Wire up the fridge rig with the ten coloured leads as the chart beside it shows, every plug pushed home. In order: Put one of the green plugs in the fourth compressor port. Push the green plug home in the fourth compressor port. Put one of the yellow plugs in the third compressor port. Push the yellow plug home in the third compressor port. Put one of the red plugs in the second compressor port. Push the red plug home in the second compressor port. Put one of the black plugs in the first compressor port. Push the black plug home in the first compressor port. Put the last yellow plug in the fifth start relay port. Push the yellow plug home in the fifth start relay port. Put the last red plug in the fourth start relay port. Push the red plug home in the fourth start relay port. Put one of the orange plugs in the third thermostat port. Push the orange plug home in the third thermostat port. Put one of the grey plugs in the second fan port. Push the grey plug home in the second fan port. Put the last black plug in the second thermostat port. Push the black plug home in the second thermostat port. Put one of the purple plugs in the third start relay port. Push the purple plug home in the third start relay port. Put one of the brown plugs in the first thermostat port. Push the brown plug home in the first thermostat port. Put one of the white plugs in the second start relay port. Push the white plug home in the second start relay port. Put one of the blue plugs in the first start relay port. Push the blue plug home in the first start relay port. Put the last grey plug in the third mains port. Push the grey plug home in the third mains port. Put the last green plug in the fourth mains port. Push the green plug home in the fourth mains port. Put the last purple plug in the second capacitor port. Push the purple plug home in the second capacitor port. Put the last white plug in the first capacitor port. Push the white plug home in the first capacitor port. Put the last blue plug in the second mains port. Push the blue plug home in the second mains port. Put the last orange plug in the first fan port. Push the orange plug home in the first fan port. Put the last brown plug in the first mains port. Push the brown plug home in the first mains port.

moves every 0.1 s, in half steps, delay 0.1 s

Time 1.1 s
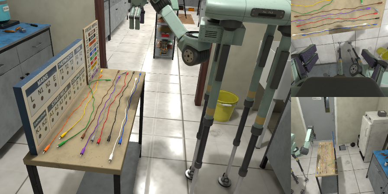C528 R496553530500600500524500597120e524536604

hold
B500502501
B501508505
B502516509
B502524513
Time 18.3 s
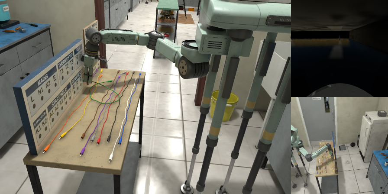C528 R428632549482598502511500599011e520585587

hold
R492500500498500502500
R500500500500500498500
R502500500500500498500
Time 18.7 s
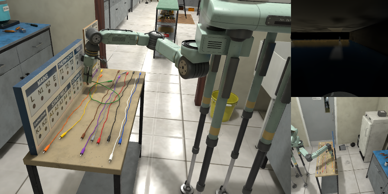C528 R428632549481598502511500599010e520585587

R502500500
hold
hold
R502500500499500496510
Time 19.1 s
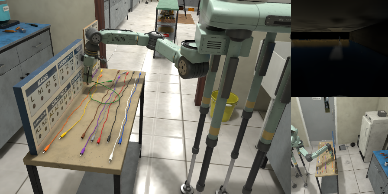C528 R428632549480598502511500599010e520586588

R502500500500500498509
hold
hold
R513504501501500496500
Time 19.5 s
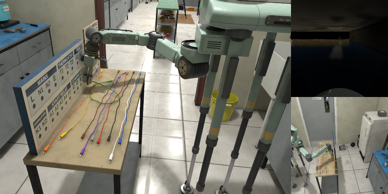C528 R428632549481598502511500599019e520586588

R537510500500500492500e516498509
R542512503500498492500e523496511
R522506506499498496500
R504502507
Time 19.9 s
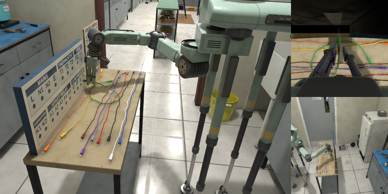C528 R434633550485599502510500599019e523585589

R493498504
R486500501500500502500
R480502500501500506500
R474502504500502510500
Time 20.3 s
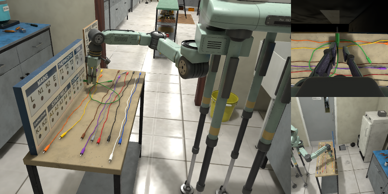C528 R434633550486599501510500600019e523585589

R468502503501502512500
R466502503501502512500
hold
R466502505
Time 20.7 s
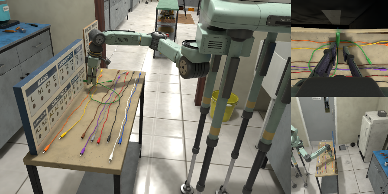C528 R434634550484599502509500600019e523586589

hold
hold
R485500499
R503496495
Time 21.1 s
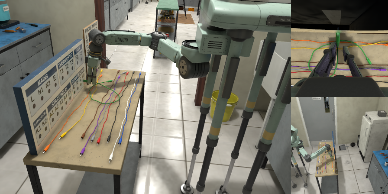C528 R434634550484599501508500600019e523586589

R515482495e523488509
R528466498501504504500
R539450512500510502500
R545448529498520500500
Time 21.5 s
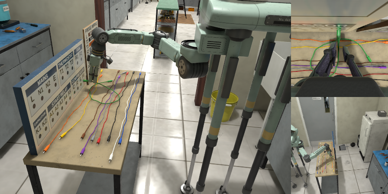C528 R436630549480598502511500599019e527584591

R541462559498538498500
R533482585497554497500e550480514
R524496601497564497500
R519502604498568498500
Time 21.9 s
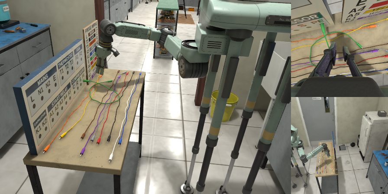C528 R446622561481598506537501593019e538580594

R512504604500568498500
R511504606499568496500e517490502
R506504603497568497500e508488500
R504504603498568498500e498492498
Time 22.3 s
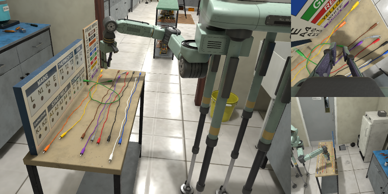C528 R449622584488599512578502562019e543579595

R500504602500568498500e489494496
R496504595500566498500e478496494
R495502579500560498500e470494492
R495504562500548498500
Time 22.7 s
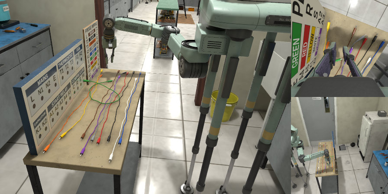C528 R450623606497599514599501516019e541578594

R495502544500530500500
R494500530502516500500
R497500513502506500500
hold
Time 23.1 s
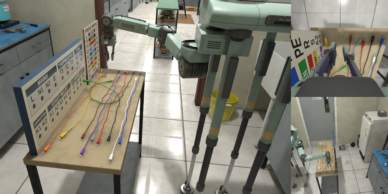C528 R449623617502599513599500490019e536578593

R500500500
hold
R496502501500498500496
R481512498499498504500
R464526494496496509500
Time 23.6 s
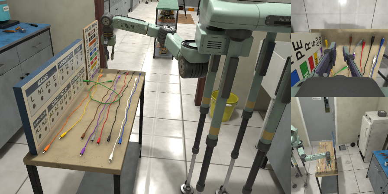C528 R449623618502599514599500489018e536578593

R451544492489492517500
R447558493487490523500e501544504
R456564495489492523500
R471562498492494518500
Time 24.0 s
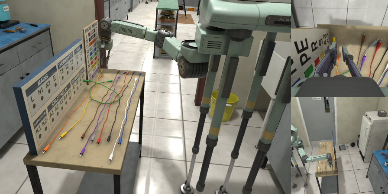C528 R440632616490599507599511494015e533585593

R484550499494496511500
R492534502
R496524501
R498520500
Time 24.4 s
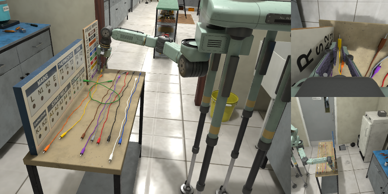C528 R435643616481598502598519496015e534593593

R506512501501500496500
R514506499500500492500
R518502500500500490500
R520502500499500488500
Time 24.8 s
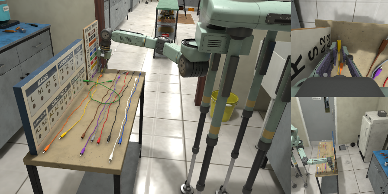C528 R436646616484599503599516496015e534594593

R520504500499500488500
R518504500498500490500
R520504500498500490500e500486502
R520504500500500490500e500486502
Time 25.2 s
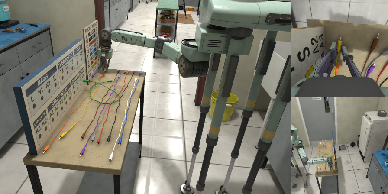C528 R440646616491600502600509496015e533593593

R521502502499500488500e497494497
R521502502500500490500
R512502499499500494500
hold
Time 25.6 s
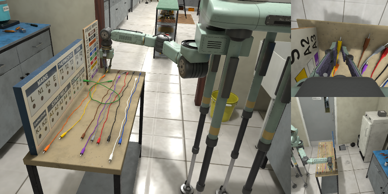C528 R445646616499600501600501496015e533591593

hold
hold
R498502498508508500500
R497500495516516499500
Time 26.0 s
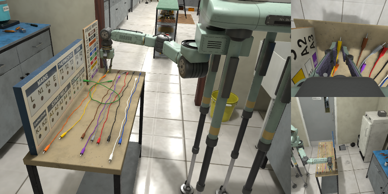C528 R445646616500600500600500496015e533591593

R497498495518518498500
R495498495516516499500
R495500497510510500500
hold
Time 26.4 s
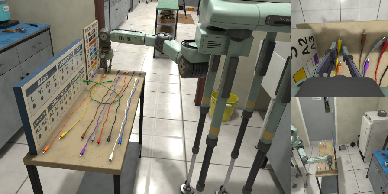C528 R445646615502599512599500484015e533589593

R500502500500502500500
R500502500500500500485
R498502500500500500500
hold
